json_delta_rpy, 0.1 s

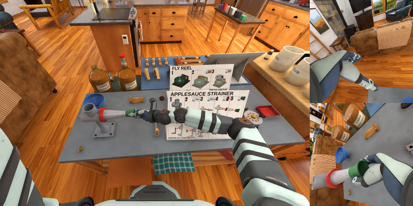R 483 133 167, -7 100 -2, 69 3 -72, 32, tips 13 16 104, 21 61 105, 6 60 105, -8 36 46. L 406 445 571, 40 28 -87, 57 -82 0, 81, tips 13 10 103, 18 -89 104, 3 -89 105, -11 -90 102. Base. Head 0 50. Camera 132 1 678, 64 0 -77, 0 -100 0

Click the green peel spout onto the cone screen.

{"right": {"grip": 0.47, "thumb": {"thumb_x": 0.0, "thumb_y": -4.5, "thumb_z": 0.8}, "index": {"index_x": 0.0, "index_y": 3.2, "index_z": 0.0}, "middle": {"middle_x": -0.3, "middle_y": 3.3, "middle_z": -0.4}}, "left": {"position": {"x": -0.1, "y": -0.3, "z": 0.1}}}
